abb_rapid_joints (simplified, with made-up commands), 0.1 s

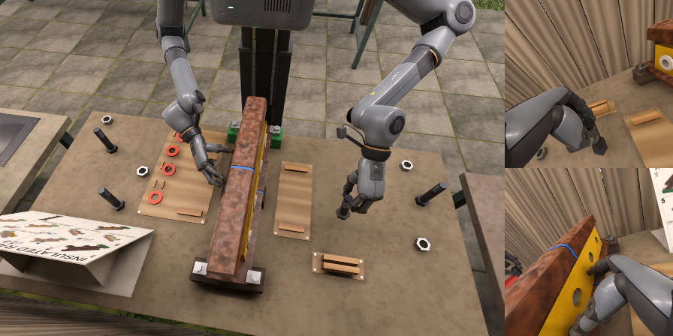R joints -16 25 -27 116 48 -34 38, 442 -48 112, -2 87 -50, 99 -3 -10, 95, tips 17 -10 123, 28 99 125, 6 104 125, -13 40 66. L joints 2 70 -34 119 21 -46 74, 524 301 157, 8 -18 -98, -98 -21 -4, 15, tips 17 -29 123, 25 -60 125, 6 -61 124, -14 -42 57. Torso joints 772. Base. Camera 840 87 795, -51 -8 -86, -15 99 0
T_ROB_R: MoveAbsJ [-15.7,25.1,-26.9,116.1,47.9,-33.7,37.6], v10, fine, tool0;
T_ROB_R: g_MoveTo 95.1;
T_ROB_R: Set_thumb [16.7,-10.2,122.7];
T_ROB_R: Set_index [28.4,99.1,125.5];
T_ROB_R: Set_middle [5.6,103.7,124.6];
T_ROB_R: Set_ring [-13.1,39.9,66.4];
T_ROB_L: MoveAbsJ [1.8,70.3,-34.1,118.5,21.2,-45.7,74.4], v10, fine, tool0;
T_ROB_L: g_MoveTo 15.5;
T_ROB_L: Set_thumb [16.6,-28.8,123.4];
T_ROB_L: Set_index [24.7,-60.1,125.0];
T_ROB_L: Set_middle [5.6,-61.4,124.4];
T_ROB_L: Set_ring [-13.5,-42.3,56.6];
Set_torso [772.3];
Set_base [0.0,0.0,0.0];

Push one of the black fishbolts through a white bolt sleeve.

T_ROB_R: MoveAbsJ [-14.8,25.4,-27.8,116.0,48.7,-34.5,37.0], v50, fine, tool0;
T_ROB_R: g_MoveTo 80.3;
T_ROB_R: Set_thumb [16.4,-10.1,123.0];
T_ROB_R: Set_index [27.5,88.0,127.6];
T_ROB_R: Set_middle [5.6,103.9,124.6];
T_ROB_R: Set_ring [-13.1,39.9,66.5];
T_ROB_L: MoveAbsJ [6.2,70.4,-39.6,117.0,23.5,-44.2,65.4], v300, fine, tool0;
T_ROB_L: g_MoveTo 0.4;
T_ROB_L: Set_thumb [19.2,-48.6,117.5];
T_ROB_L: Set_index [23.7,-48.8,121.1];
T_ROB_L: Set_middle [5.6,-52.6,120.4];
T_ROB_L: Set_ring [-13.4,-42.3,56.5];
